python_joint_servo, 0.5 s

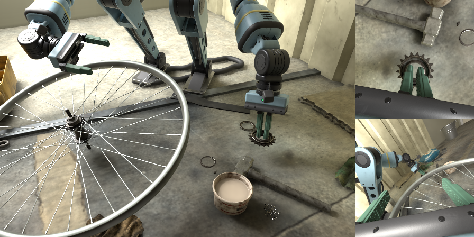R joints 39 14 -11 76 100 -87 84, 378 -93 257, -11 99 -7, 94 8 -32, 110. L joints 26 -7 33 86 16 -47 130, 325 408 75, 30 9 -95, -12 -98 -14, 9. Torso joints 22. Camera 1023 417 619, -74 -29 -60, -37 93 0
right.servo_j([0.687, 0.248, -0.197, 1.321, 1.752, -1.517, 1.465])
right.gripper.move(0.110)
left.servo_j([0.452, -0.117, 0.581, 1.493, 0.271, -0.816, 2.276])
left.gripper.move(0.009)
torso.move(0.022)

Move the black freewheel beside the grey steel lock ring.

left.servo_j([0.520, -0.082, 0.632, 1.246, 0.304, -0.647, 2.272])
left.gripper.move(0.013)
